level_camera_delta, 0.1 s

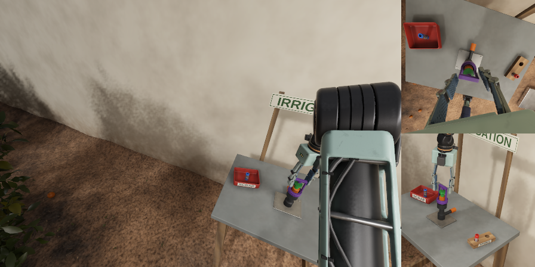R 410 596 458, 0 100 0, 100 0 10, 61. Base. Camera 1554, 0 61 79, 100 0 0

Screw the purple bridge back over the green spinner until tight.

R500500500500442500500
